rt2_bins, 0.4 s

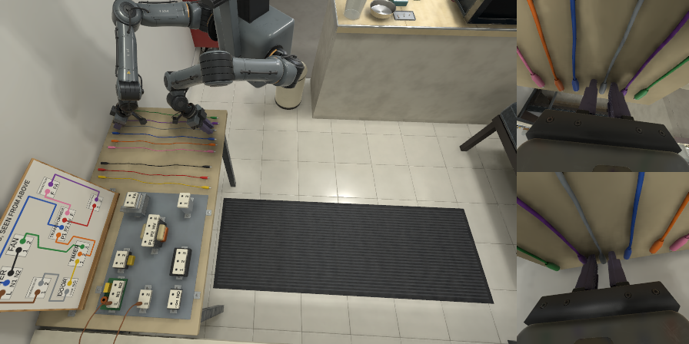R 634 -269 18, 40 -46 -79, 75 66 0, 22. L 347 63 17, -31 35 -88, -75 -66 0, 23. Base. Camera 679 723 986, -31 -31 -90, -70 71 -1

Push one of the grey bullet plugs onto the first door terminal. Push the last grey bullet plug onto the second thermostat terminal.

0 128 128 128 128 128 128 254 128 128 128 128 128 128 254 128 128 128
